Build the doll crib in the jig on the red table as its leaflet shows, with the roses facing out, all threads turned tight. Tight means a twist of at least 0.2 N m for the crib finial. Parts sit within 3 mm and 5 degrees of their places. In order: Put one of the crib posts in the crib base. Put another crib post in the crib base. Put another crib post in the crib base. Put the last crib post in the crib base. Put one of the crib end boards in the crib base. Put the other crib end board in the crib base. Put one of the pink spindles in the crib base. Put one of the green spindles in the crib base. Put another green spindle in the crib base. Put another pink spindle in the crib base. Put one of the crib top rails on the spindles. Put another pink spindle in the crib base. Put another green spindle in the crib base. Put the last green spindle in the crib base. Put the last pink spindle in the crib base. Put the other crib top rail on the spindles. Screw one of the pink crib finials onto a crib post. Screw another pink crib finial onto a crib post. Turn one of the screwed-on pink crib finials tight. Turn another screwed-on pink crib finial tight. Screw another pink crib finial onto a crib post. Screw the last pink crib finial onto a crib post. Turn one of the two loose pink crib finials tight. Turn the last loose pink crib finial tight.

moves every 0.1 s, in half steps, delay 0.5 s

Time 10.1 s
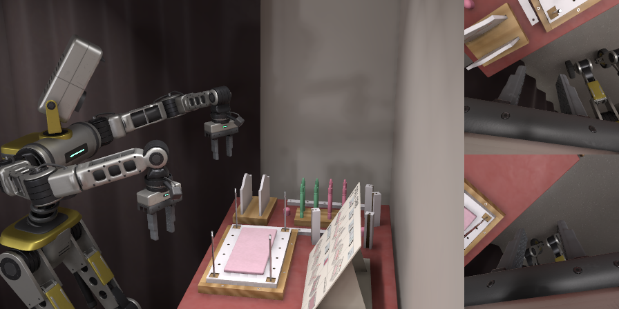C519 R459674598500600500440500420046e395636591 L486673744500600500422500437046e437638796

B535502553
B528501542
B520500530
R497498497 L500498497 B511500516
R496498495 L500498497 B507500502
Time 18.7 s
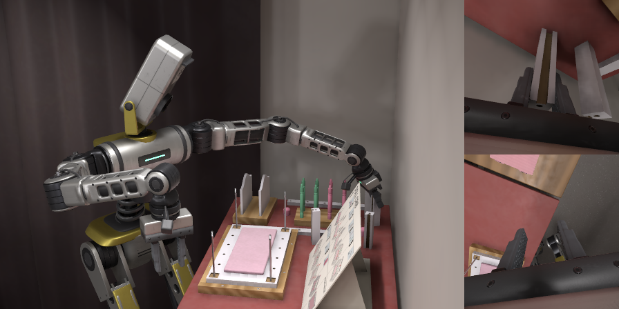C519 R456674552500600500408500462046e392637580 L620719736543590509479500598026e531653759

L432450429501508502500
L431454427501508502500
L429458424498508501500
L429460424498508501500
L429462421501508502500e511486475
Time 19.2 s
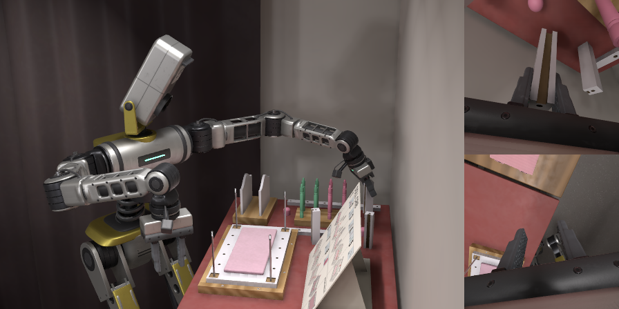C519 R456674552500600500408500462046e392637580 L608703723543590506484501599026e528650765

L429464421501510502500e514482470
L427466423500510500500
L427466423498508501500
L427468423500508503500
L427468423500508500500
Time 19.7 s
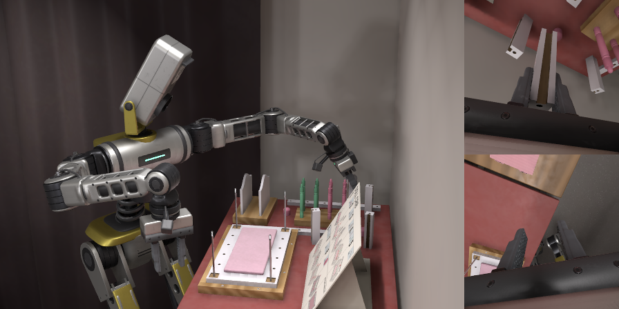C519 R456674552500600500408500462046e392636580 L589691704543590503491501600026e529648763

L427470423500508500500
L426470421500508500500e514474433
L426472421500508500500
L427474423500510500500
L427476423498510501500
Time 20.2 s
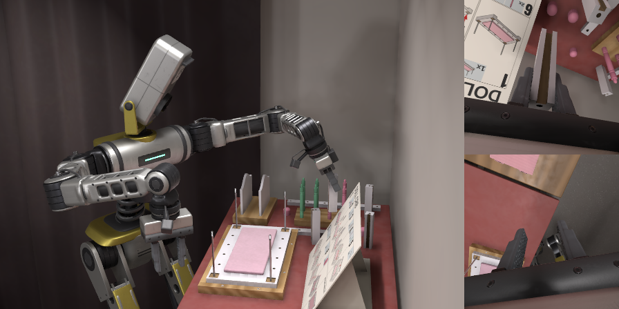C519 R456674552500600500408500462046e392636580 L570682683543590500499500600026e534644751

L426478421498508501500
L425478420500508500500e493472414
L428480420500510500500e483458415
L426484421500510500500e478460417
L426490421500508500500e473474415
